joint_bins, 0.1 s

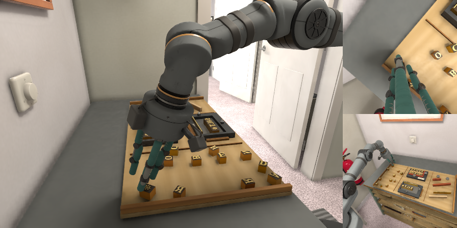R joints -29 3 74 34 -33 66 7, 766 284 867, 35 -7 -93, 11 -99 11, 41. Torso joints 755. Base. Camera 653 690 1182, 10 -92 -37, -100 -9 -3

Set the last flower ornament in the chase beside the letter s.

129 127 129 127 131 127 125 81 128 128 128 128
